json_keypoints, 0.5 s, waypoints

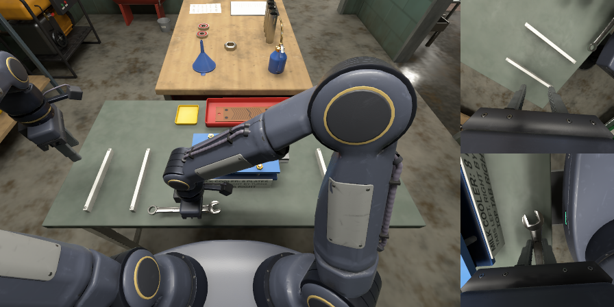R 258 96 867, 0 0 -100, -100 -1 0, 19. L 362 412 1013, 0 0 -100, -87 -49 0, 45. Base. Head 0 55. Camera 44 2 1453, 57 0 -82, 0 -100 0
{"right": {"points": [258.0, 96.1, 987.2, 277.5, 96.5, 867.2, 238.7, 96.0, 867.1]}, "left": {"points": [362.0, 412.5, 1133.4, 333.9, 396.2, 1013.4, 390.5, 428.4, 1013.4]}, "base": [0.0, 0.0, 0.000], "head": [0.001, 0.962]}

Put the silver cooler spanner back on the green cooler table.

{"right": {"points": [258.2, 95.7, 953.2, 285.1, 96.4, 833.2, 231.4, 95.7, 833.2]}, "left": {"points": [361.8, 412.7, 1133.3, 333.8, 396.3, 1013.3, 390.4, 428.5, 1013.3]}, "base": [0.0, 0.1, 0.000]}
